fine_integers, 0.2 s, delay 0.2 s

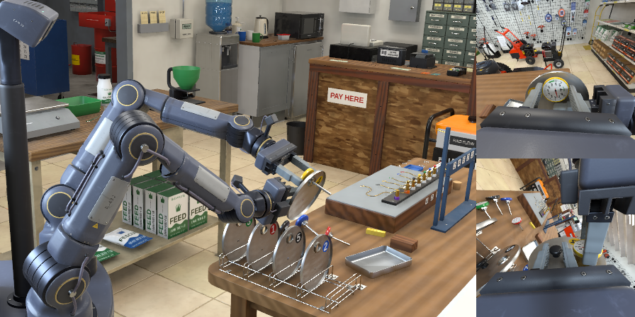R 645 -5 244, 83 54 -10, 26 -23 94, 25. L 661 -16 301, 61 -71 -35, -79 -59 -17, 52. Camera 157 -1431 793, 22 93 -29, 98 -22 3
64519,-486,24367,12748,16175,17561,2492,66087,-1610,30094,20027,-11525,15008,5189

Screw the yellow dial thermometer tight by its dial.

64493,-484,24438,12695,16170,17577,91,66107,-1583,30102,18990,-14868,16378,6689
